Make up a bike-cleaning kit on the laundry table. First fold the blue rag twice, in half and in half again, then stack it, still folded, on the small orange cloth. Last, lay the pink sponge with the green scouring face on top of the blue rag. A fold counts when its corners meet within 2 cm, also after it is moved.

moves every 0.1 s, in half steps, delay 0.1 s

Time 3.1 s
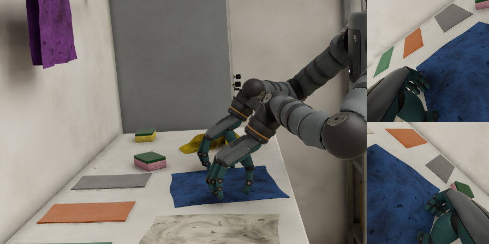C511 R519595572499600495400499495046t514516624i521577625m504577625r488578622l473580609e585557629 L522595519499600505600501505045t515483624i521423625m504423625r488422622l473420609e567552452

hold
R503500500 L502500501
R503504500 L502502501
R501508498 L503504500
R501510498 L503504500
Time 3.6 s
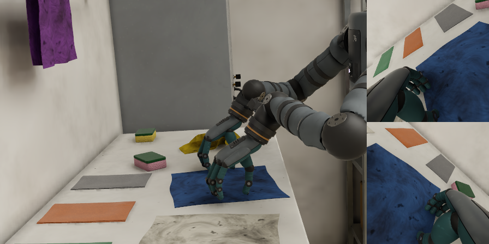C511 R519596571499600495400499495046t514516624i521577625m504577625r488578622l473580609e585558628 L522596519499600505600501505045t515483624i521423625m504423625r488422622l473420609e567552452

R503510500 L503506500
R503510500 L502508501
Rt501500500m500500501
hold
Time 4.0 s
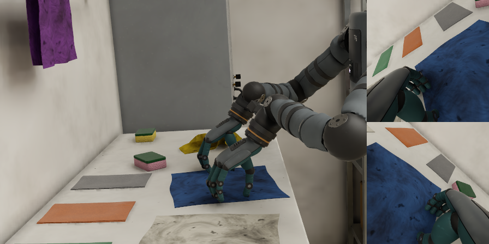C511 R518597571499600495400499495046t514516624i521577625m504577625r488578622l473580609e585558628 L522597519499600505600501505046t514483624i521423625m504423625r488422622l473420609e567552452

Lt501500500
Rm500501501
Rt502502500
Rt502502501m500502501 L503502500
L503504500
L503506500m500500501
Rm500502501
Lt501501501
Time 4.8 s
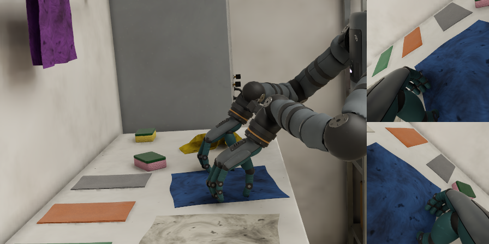C511 R518597571499600495400499495046t515516625i521577625m504577625r488578622l473580609e585558628 L522597519498600505600501505046t515484624i521423625m504423625r488422622l473420609e567552452

Rm500502501 L502508501m500499501
Rm500503501 L503508500501500498500
L503508500
Lt502500500
Rt502501499
hold
Rt501506499i500496500m500495500r500495500l500496500 Lt501495500i500504500m500505500r500505500l500505500
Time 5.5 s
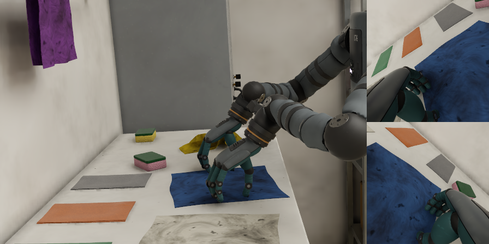C511 R518597571499600495400498495045t516517624i521577625m504577625r488578622l473580609e585558628 L521597519499600506600501505046t515484625i521423625m504424625r488422622l473420609e567552452

Rt499505500
Ri500496500r500495500 Lt500495500i500504500m500505500r500505500l500505500
R507512501t499503500i500496500m500496500r500495500l500496500 Lt500495500i500504500m500505500r500505500l500505500
Rt499503500i500496500m500496500r500495500l500496500 Lt500495500i500504500m500505500r500505500l500505500
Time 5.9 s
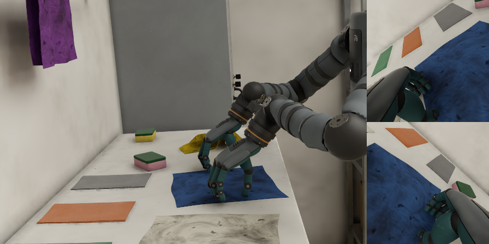C511 R518597571499600495400498495037t515520624i521573625m504572625r488572622l473576609e585558628 L522597519499600506600501505038t515481625i521427625m504429625r488428622l473426609e567552452

R504512501t500503500i500496500m500496500r500495500l500496500 Lt500495500i500504500m500505500r500505500l500505500
Rt500503500i500496500m500496500r500495500l500496500 Lt500494499i500504500m500505500r500505500l500505500
Rt500504500i500496500m500496500r500495500l500496500 Lt500494499i500504500m500505500r500505500l500505500
R503510503i500496500r500495500l500495500 L501510498t500494500i500504500m500504500r500505500l500505500
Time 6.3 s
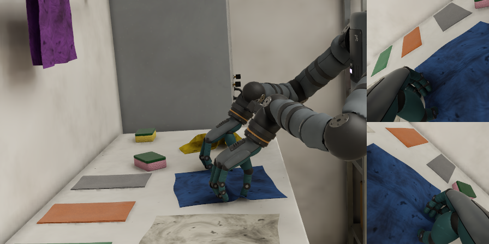C511 R519597571499600494400499495030t515522624i521567625m504566624r488566622l473570609e585558628 L522597519499600506600501505027t515476624i521432625m504436625r488434622l472432609e567552453

Ri500496500m500497501r500495500l500495500 Li500504500m500504500r500505500l500505500
Rt500504500i500496500m500497501r500495500l500495500 L504508498t500496500i500504500m500504500r500505500l500505500
Rt500504500i500496500m500497501r500494500l500494500 Lt501495500i500504500m500504500r500505500l500505500
R504512501t500504500i500496500m500496500r500494500l500494500 L503508497t501494500i500504500m500504500r500505500l500505500
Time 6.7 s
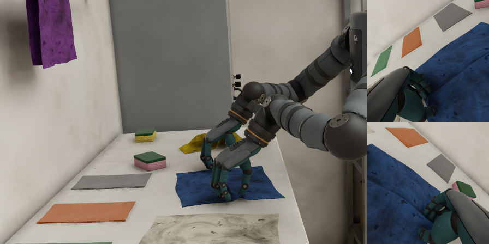C511 R518597571499600494400499495024t516524624i521563625m504563625r488561622l472565609e585558628 L522597519499600506600501505020t514474624i521436625m504440625r488439622l472438609e567553453

Rt499504500i500496500m500496500r500494500l500494500 Li500504500m500504500r500505500l500505500
Rt499504500i500496500m500496500r500494500l500494500 Lt500494500i500504500m500504500r500505500l500505500
Rt500504500i500496500m500497501r500494500l500494500 Lt500494500i500504500m500504501r500505500l500505500
Rt500505500i500496500m500497501r500494500l500494500 Lt500494500i500505500m500504501r500506500l500505500
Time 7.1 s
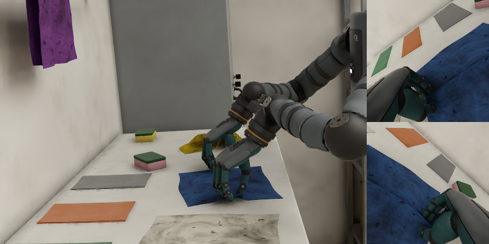C511 R519597571499600494400499495014t515528624i521558625m504557625r488553622l472557610e585558628 L522597519499600506600501505009t515468625i521442625m504445625r488446622l472445609e567552452

Rt500505500i500495500m500497501r500494499l500494500 Lt500493499i500505500m500504500r500506500l500505500
Rt500505500i500495500m500496500l500494500 Lt500492499i500505500m500505500r500505500l500505500
Rt500505500i500495500m500496501 Lt499497499i500505500m499500500
R506510502t499505501i500495500m500497501 Li500505500m500499500
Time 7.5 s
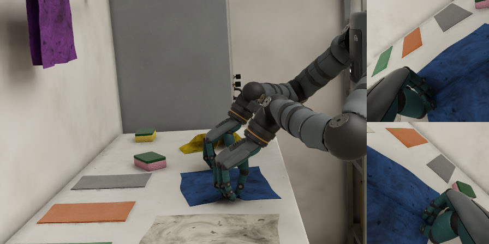C511 R518597571499600494400498495004t516533624i521552625m504552624r487547621l472550610e585558628 L521597519499600506600501505002t516465625i521447626m504448625r487452622l472450609e567552452

Rt499505500i500495499m500497500 Li500506499
R506512502t499506500m500496500 Lt500490497i500505498m500501500
Rt500510497i499494498m500498499 Lt502474490i499513494m500506498
Rt502527489i498486494m500494497 Lt505460479i498520489m501510495
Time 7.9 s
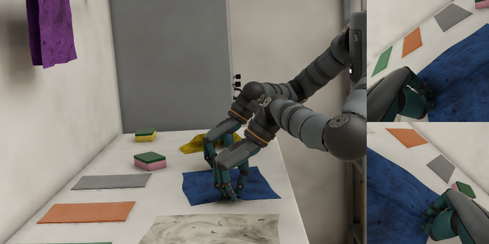C511 R518597571498600494400498495001t516535625i521551626m504550625r487547621l472549610e585558628 L521597519499600506600501505000t516465625i522450625m504448625r488453622l472451609e567553452

R506512502t505541478i497477489m501489494 Lt506455474i497523487m501512494
Rt506545474i498474486m501488493 Lt505455474
hold
hold
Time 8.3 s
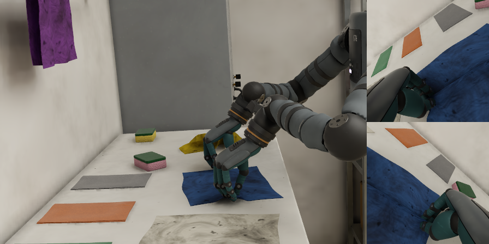C511 R518597571498600494400498495000t516537624i521550626m503549625r487547621l472549610e585558628 L521597519499600506600501505000t517461624i521447626m503451623r488453622l472451609e567553452

Rm502488494
hold
hold
hold
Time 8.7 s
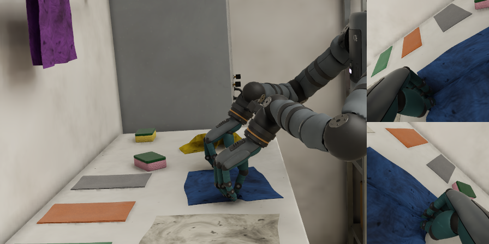C511 R518597571498600494400498495000t516538624i521551626m503546624r487547621l472549610e585558628 L521597519498600506600501505000t517461624i521447626m503452623r488453622l472451609e567553452

hold
hold
hold
hold
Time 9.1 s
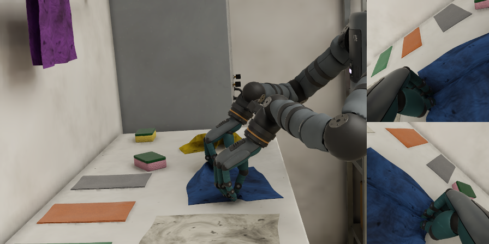C511 R518597571498600494400498495000t516538624i521551626m503546624r487547621l472549610e585558628 L521597519498600506600501505000t517461624i521447626m503452623r488453622l472451609e567553452

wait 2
R500484503503500487500t504537480i497477488m502493496 L498482496497498487500t503464481i498523489m502506497
R497456500503500474500t503531485i497480491m502495497 L494454495498498477500t502470485i498520491m502505498
R496430499501502473500t502527488i498482492m502496498 L485428496500502474500t501475488i498518492m501503499
R504418495500508474500t501524490i498484493m502497498 L485416493500508474500t501478490i499517493m500502499
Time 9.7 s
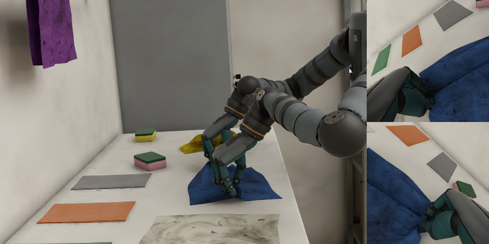C511 R518591571511599495401511496000t517538624i522551626m503546624r487547621l472549610e578554625 L520591519510599505599490505000t517460624i521446627m505453623r488453622l472451609e563548454

R514414489502516476500t501522492i498485494m501497499 L483414489499516476500t500480492i498515494
R521418484500522477500t501521492i500486494 L481420485499522479500t499482493m500502500
R528442479500526484500t501520493i502486495e464466478 L484444485500526484500t499483494i496514495m500501500
R535470472500528490500t499519493i497487495e474470487 L490470487499528489500t500484494i498514495
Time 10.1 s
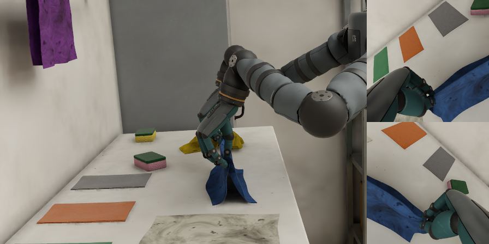C511 R521573568527596492404528509000t517537625i521551626m504546624r487547621l472549610e568546620 L516573516527596502596473492000t517459624i521445627m504453624r488453622l472451609e557540456

R543484466499530492500m500498499e479474485 L494484485499530492500t500485494i499514495
R552488458498532493500t499518493i498488495e478474482 L494488485499534494500
R561490454498534496500t500518494e478474480 L496488486500536497500
R563490451498538496500e474472471 L497490485500536497500
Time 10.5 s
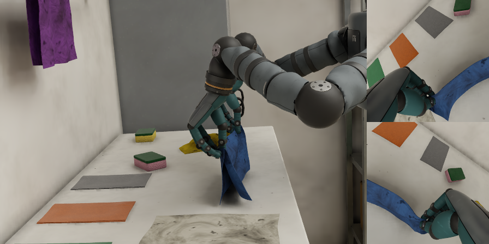C511 R532569559529594485411533531000t517537625i521551626m504546624r487547621l472549610e563540616 L515569512533594494589467469000t517460624i521446627m504452624r488453622l472451609e557537455

R562490450498538496500t499518494e471460469 L499492486497536497500
R559492453498538496500e472454467 L497494487497536497500
R554494459498536496500e477462468 L496494492498536496500
R545496467497534495500e482470468 L497496495498534496500i499513495
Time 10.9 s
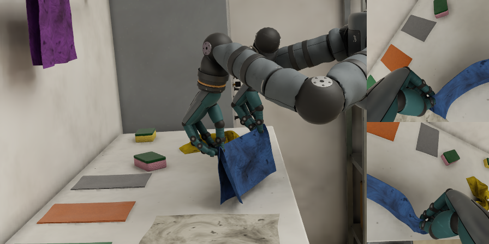C511 R544567548526594476423535554000t518537625i523550626m504546624r487547621l472549610e557531609 L514567509532593484577464447000t517460624i521446627m504452624r488453622l472451609e556535455

R533498478495532493500e488472483 L494498498495530496500
R519502492494528495500e496478499 L489502507494528495500
R499520514491522492500e509488530 L475520531491522492500t499486495
R481540533486518489500e522492559 L459540554486516489500
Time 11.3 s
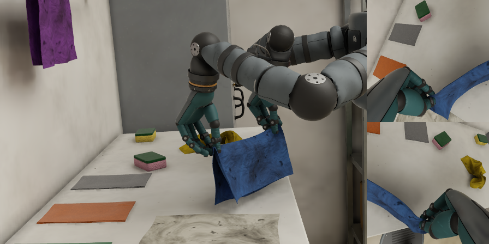C511 R550568544523592467439540568000t518537625i523550626m504546624r487547621l472549610e557527609 L511568509531591473561459432000t517460624i522445627m504452624r488453622l472451609e551534461

R465550549484510487500e530490568 L456552564486510489500
R459554557488502490500e534504563 L458554561488504493500
R463552552491500492500e532518552 L462552549491500495500
R469550544494500495500 L467550540493498497500
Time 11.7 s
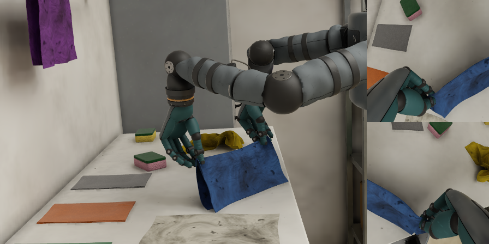C511 R542579554529586457447552567000t518537625i523550626m504546624r487547621l472549610e564527622 L501579522537585462553448433000t517460624i522445627m504452624r488453622l472451609e544534482

R473548537495500496500 L474550535494498498500
R476546532497500497500 L478546531
R484542526 L482542522498500499500
R488536518 L489536517
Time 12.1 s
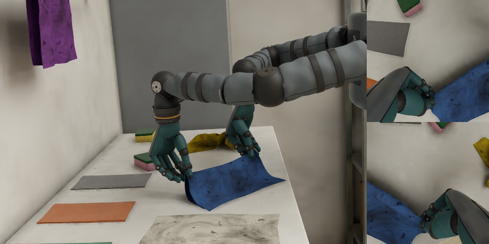C511 R536590562532583454449556565000t518537625i523550626m504546624r487547621l472549610e568532627 L495590529539583460552444435000t517460624i522445627m504452624r488453622l472451609e543533500

R494522511500500500500 L497522507499500502500
R500508503 L503508500
hold
hold
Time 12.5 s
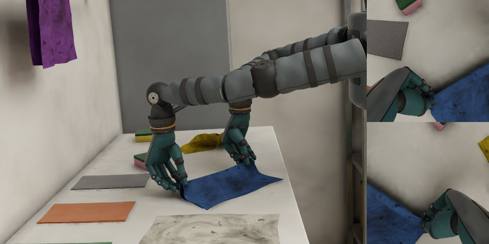C511 R534594564532583454449556565000t518537625i523550626m504546624r487547621l472549610e568533627 L493594532539582459551443436000t517460624i522445627m504452624r488453622l472451609e544531508

hold
hold
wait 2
R503500497
hold
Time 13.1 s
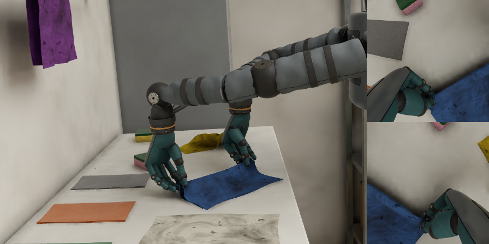C511 R534594564532583454449556565000t518537625i523550626m504546624r487547621l472549610e568533627 L493594531539582459552443436000t517460624i522445627m504452624r488453622l472451609e544531508

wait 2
Rt499516494i498491496m500499499r500502501l500501500 Lt499488495i498512496m501500500r500499500l500499500
Rt498506497i499502500m500507501r499509501l499507501 Lt498497498i499503498m500493501r499492500l499493501
Rt498495499i499512501m500516502r500514501l499516500 Lt498509500i499490500m500486501r500486501l499484501
Rt498490500i499512500m500521502r500516500l500519500 Lt498513500i500486499r500484500l500482500
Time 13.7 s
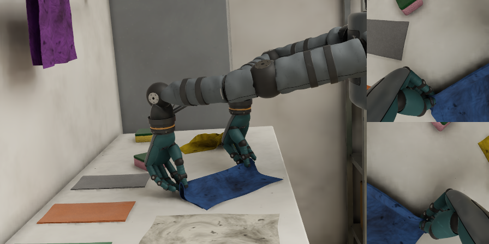C511 R534594564532583454449556565000t516537625i522551626m504549625r487551622l471552610e568533627 L493594531539582459552443436000t517460624i521445627m504449624r487449622l471447610e544531508

Rt499488500i499518499m500515500r501510499l501512499 Lt498515501i500485499m500485501r501490499
Rt499492500i499511499r500509500l501507499 Lt499509501i500493499m500491501r500491499l502494499
Rt500497500i500506500r500505500l501503499 Lt500503500i500499499m500495500r500495500l501497499
hold
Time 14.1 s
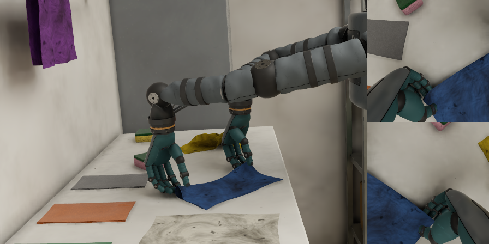C511 R534594564532583454449556565025t515527624i521567625m504567625r488564621l472567609e568533627 L493594531539582459552443436026t515474625i521431625m504434625r488436621l472432610e544531508

R497490503500502503500t500498500i500501500m500502500r500503500l500503500 L506488502503500503500t500501500i500499500m500498500r500497500l500496500
R488474511505502507500 L500470513509502508500t500502500l500497500
R486464514510500510500t500496500i500503500m500504500r500504500l500504500 L498464512512502510500
R495468506511496512500t500492500i500508500m500509500r500508500l500509500 L504474501511500509500
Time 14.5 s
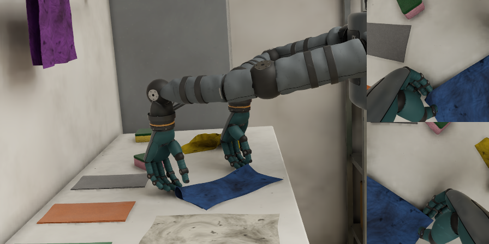C511 R532590566529585456447553567029t515525624i521569625m504569625r487569622l472571609e568531627 L491590534536585462553448433029t515475625i521431625m504431625r487431621l473428609e543532502

R501476498511490509500t500487500i500513500m500514500r500513500l501512500 L513484487509500508500e497510443
R505480494512482507500t500485500i500515500m500515500r500514500l500514500 L519490477508502506500e500508436
R508482493513476506500r500510500 L523492472507502508500e505514437
R509484495512472504500 L525492469504502508500
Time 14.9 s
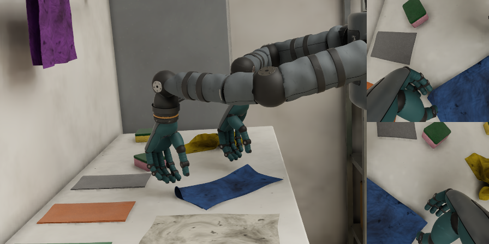C511 R532585566526590466437543565057t515511625i521583626m504584625r487583622l472586609e566528626 L493587531530590467555456430030t515476624i521431625m504431625r487430621l473428609e544535487

R508486493511470506500r500502500 L526494467504502508500
R507488495511468509500l500501500 L525496469504502508500
R507488495510470510500 L521498471503502505500
R507488495507472511500 L518502478506500505500
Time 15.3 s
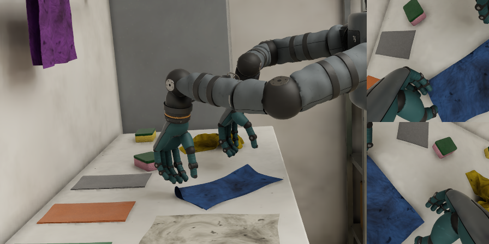C511 R533583566528594481422534552064t515507624i521586626m504586625r487586622l472589609e565525625 L498586524524592470557461428030t515476624i521431625m504431625r487430621l473428609e547538474

R505488497507474511500 L517510483506500505500
R504490498506476512500 L514522486506500505500
R505492497506476512500 L512528489506500505500
R507494498506474512500 L509526492505500504500
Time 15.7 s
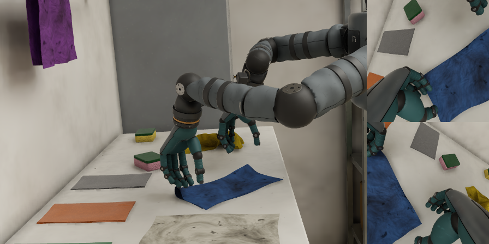C511 R534580565522597490410524537064t515507624i521586626m504586625r487587622l472589609e566524626 L500590520520594474558467426030t515476624i521431625m504431625r487430621l473428609e551542467

R505496497503474513500 L505520497
R505498497501476511500 L503516500
R506498499501480508500 L503512500
R506500499
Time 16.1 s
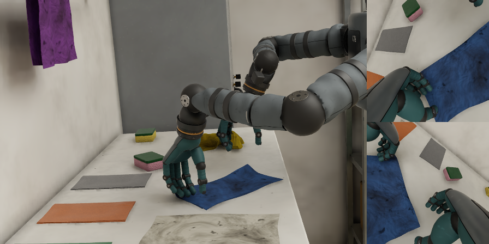C511 R534580565515599496403515519064t515507624i521586626m504586625r487587622l472589609e567524628 L501594520519595476559469425030t515476624i521431625m504431625r487430621l473428609e552544466

hold
R501500498500500500500
hold
L500498503
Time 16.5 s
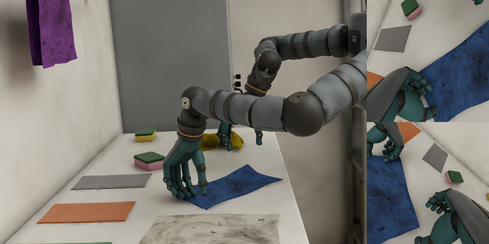C511 R534580565514599497402514517064t515507624i521586626m504586625r487587622l472589609e567524628 L501595520519595476559469425030t515476624i521431625m504431625r487430621l473428609e552544466

L497498507
L494498511
L494500513
L496500512
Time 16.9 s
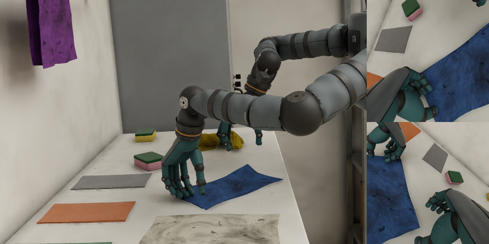C511 R534580565514599497402514517064t515507624i521586626m504586625r487587622l472589609e567524628 L500595521519595476559469425030t515476624i521431625m504431625r487430621l473428609e551543468

hold
hold
hold
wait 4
L503502500
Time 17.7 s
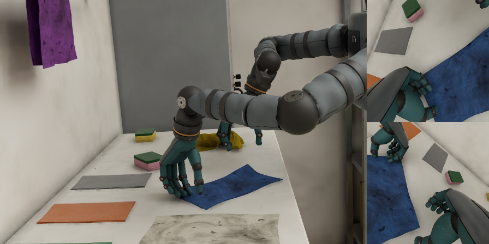C511 R534580565514599497402514517064t515507624i521586626m504586625r487587622l472589609e567524628 L499595522519595476559469425030t515476624i521431625m504431625r487430621l473428609e551543469

hold
L502502504
L498500509
L495500509
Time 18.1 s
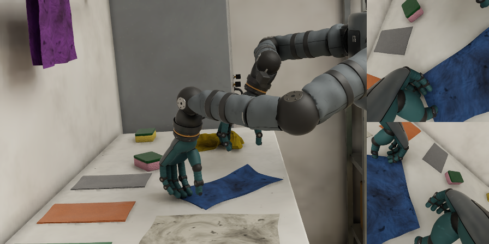C511 R534580565514599497402514517064t515507624i521586626m504586625r487587622l472589609e567524628 L499595523519595476559469425030t515476624i521431625m504431625r487430621l473428609e550544471

L495500509
hold
hold
hold
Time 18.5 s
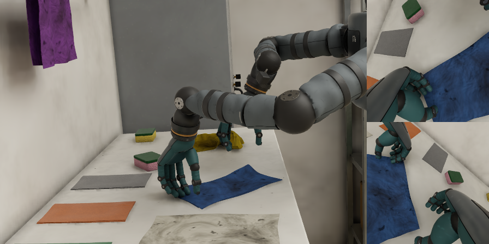C511 R534580565514599497402514517064t515507624i521586626m504586625r487587622l472589609e567524628 L498595524519595476559469425029t515476624i521431625m504431625r487430621l473428609e550543472

L504498495511500509500t500505500i499493501m500495500r500495500l500495500
L508496493520500516500i499492501
L510498490522500518500i500494500
L512500492522498518500
